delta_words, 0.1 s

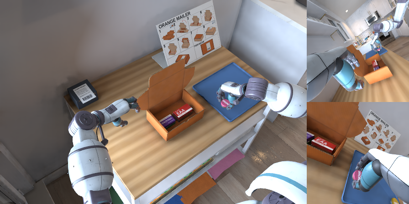R 378 1117 864, 0 100 1, -47 -1 88, 38, tips 21 27 153, 30 84 154, 6 86 155. L -90 991 689, 34 87 36, -61 50 -62, 55, tips 21 -21 153, 30 -95 155, 6 -96 154. Base. Camera 1996, 1 79 61, 100 -1 0

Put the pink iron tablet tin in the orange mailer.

R left 40 up 27 away 18 ccw 1 close 15t500513498i500493499m500494499 L left 1 down 1 tipaway 0 open 1t500500500i500499500m500499500 B500500500
